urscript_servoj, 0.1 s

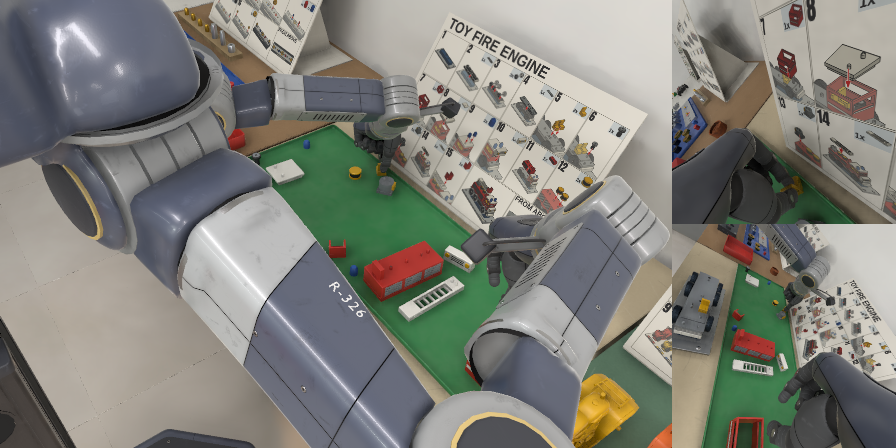R joints 78 79 -99 93 108 -58 -56, 443 -289 191, 0 0 -100, 47 88 0, 11, tips 15 28 124, 15 66 125, 6 43 74, -10 40 66, -21 39 60. L joints -14 47 -14 33 -27 -79 93, 624 147 32, 0 0 -100, -44 -90 0, 0, tips 15 -37 124, 17 -52 125, 6 -44 72, -10 -40 64, -21 -40 57. Torso joints 693. Base. Camera -5 -564 748, 43 59 -68, 81 -58 1
servoj([1.3594, 1.3750, -1.7292, 1.6317, 1.8922, -1.0049, -0.9738]) # right
rq_move(224) # right
set_thumb([0.015, 0.028, 0.124]) # right
set_index([0.015, 0.066, 0.125]) # right
set_middle([0.006, 0.043, 0.074]) # right
set_ring([-0.010, 0.040, 0.066]) # right
set_little([-0.021, 0.039, 0.060]) # right
servoj([-0.2405, 0.8194, -0.2474, 0.5842, -0.4776, -1.3808, 1.6244]) # left
rq_move(255) # left
set_thumb([0.015, -0.037, 0.124]) # left
set_index([0.017, -0.052, 0.125]) # left
set_middle([0.006, -0.044, 0.072]) # left
set_ring([-0.010, -0.040, 0.064]) # left
set_little([-0.021, -0.040, 0.057]) # left
set_torso([0.693])
set_base([0.000, 0.000, 0.0000])

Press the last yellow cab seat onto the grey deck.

rq_move(225) # right
set_thumb([0.015, 0.029, 0.124]) # right
set_middle([0.007, 0.043, 0.073]) # right
set_little([-0.021, 0.039, 0.059]) # right
servoj([-0.2406, 0.8200, -0.2474, 0.5831, -0.4776, -1.3802, 1.6246]) # left
set_thumb([0.017, -0.054, 0.118]) # left
set_index([0.020, -0.036, 0.118]) # left
set_middle([0.006, -0.044, 0.069]) # left
set_ring([-0.010, -0.040, 0.061]) # left
set_little([-0.020, -0.041, 0.055]) # left
